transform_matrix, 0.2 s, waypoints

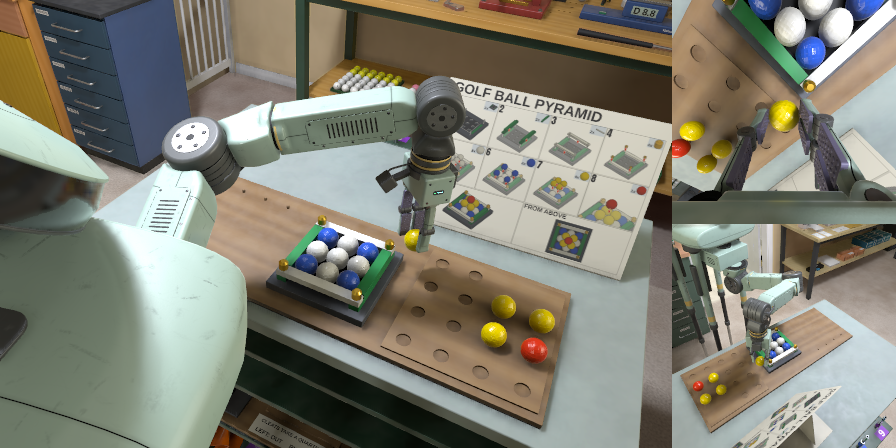R 661 -306 110, 1 0 -100, 86 51 1, 38. Base. Camera -50 -296 703, 75 14 -64, 22 -98 4
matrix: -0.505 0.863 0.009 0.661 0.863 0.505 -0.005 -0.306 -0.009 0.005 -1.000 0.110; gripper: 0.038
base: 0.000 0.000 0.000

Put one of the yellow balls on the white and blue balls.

matrix: -0.506 0.863 0.002 0.651 0.863 0.506 0.001 -0.255 0.000 0.002 -1.000 0.122; gripper: 0.000
